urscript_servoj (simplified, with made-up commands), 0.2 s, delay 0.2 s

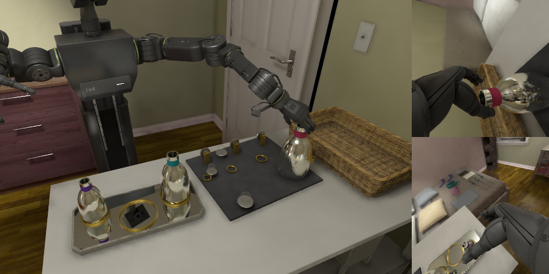R joints 152 80 -120 136 -99 80 -38, 443 -267 376, 55 57 -61, 44 -82 -37, 81, tips 13 -10 103, 18 89 104, 3 90 105, -11 90 102, -24 88 86. L joints 100 40 -114 49 57 -62 25, 683 499 213, -16 59 -79, -97 -26 0, 60, tips 13 -3 105, 19 -76 106, 5 -76 106, -8 -34 55, -18 -33 50. Torso joints 703. Base. Camera 1203 -150 673, -73 41 -55, 49 87 0
right: servoj([2.6505, 1.4045, -2.0918, 2.3788, -1.7300, 1.4032, -0.6585])
right: rq_move(0)
right: set_thumb([0.013, -0.010, 0.103])
right: set_index([0.018, 0.089, 0.104])
right: set_middle([0.003, 0.090, 0.105])
right: set_ring([-0.011, 0.090, 0.102])
right: set_little([-0.024, 0.088, 0.086])
left: servoj([1.7413, 0.6938, -1.9875, 0.8612, 1.0003, -1.0879, 0.4440])
left: rq_move(64)
left: set_thumb([0.013, -0.003, 0.105])
left: set_index([0.019, -0.076, 0.106])
left: set_middle([0.005, -0.076, 0.106])
left: set_ring([-0.008, -0.034, 0.055])
left: set_little([-0.018, -0.033, 0.050])
set_torso([0.703])
set_base([0.000, 0.000, 0.0000])

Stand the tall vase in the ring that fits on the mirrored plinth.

left: servoj([1.7029, 0.7176, -1.9854, 0.8517, 0.9838, -1.0426, 0.4511])
left: rq_move(70)
left: set_thumb([0.012, -0.003, 0.105])
left: set_index([0.020, -0.075, 0.105])
left: set_middle([0.005, -0.074, 0.106])
left: set_ring([-0.008, -0.035, 0.055])
left: set_little([-0.017, -0.033, 0.049])
set_base([0.000, 0.000, -0.0001])
